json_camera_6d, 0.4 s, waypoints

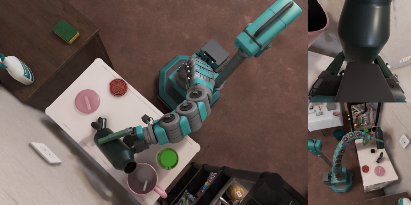R -159 160 867, -95 32 6, -29 -75 -59, 75. Camera 1974, 0 -21 -98
{"arm": {"position": [-0.159, 0.160, 0.867], "rotation": [0.141, 0.575, -0.806, -0.293, -0.754, -0.588], "gripper": 0.075}}

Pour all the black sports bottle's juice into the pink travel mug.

{"arm": {"position": [-0.159, 0.153, 0.842], "rotation": [0.246, 0.714, -0.655, -0.158, -0.637, -0.754], "gripper": 0.071}}
